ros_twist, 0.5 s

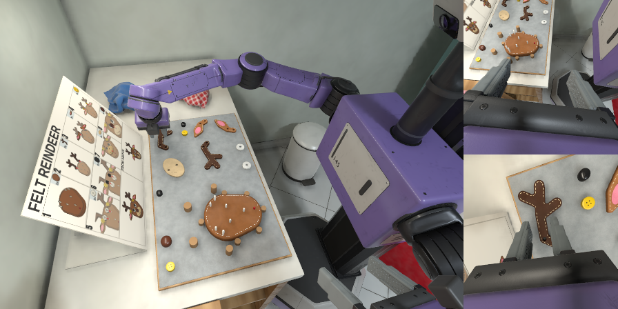R 648 -303 54, -1 -35 -94, -100 1 0, 32. L 303 254 239, 17 -82 -55, -98 -9 -18, 94. Base. Camera 539 332 661, -15 -63 -76, -98 17 6

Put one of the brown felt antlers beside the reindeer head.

right_twist: {linear: {x: 0.001, y: 0.004, z: -0.051}, angular: {x: 0.00, y: 0.00, z: 0.02}}
right_gripper: {position: 0.028}
left_twist: {linear: {x: 0.000, y: 0.000, z: 0.000}, angular: {x: 0.00, y: 0.00, z: 0.00}}
left_gripper: {position: 0.094}
cmd_vel: {linear: {x: 0.000, y: 0.000}, angular: {z: 0.000}}
